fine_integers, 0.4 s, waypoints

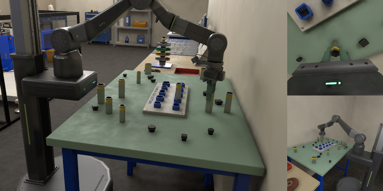R 762 -129 74, 0 0 -100, 36 93 0, 27. Base. Camera 664 -1194 431, -16 93 -33, 98 18 3
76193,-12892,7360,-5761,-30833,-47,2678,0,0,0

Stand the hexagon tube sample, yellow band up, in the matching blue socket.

72573,-9457,11443,-6500,-30722,-115,0,-3,-6,-1
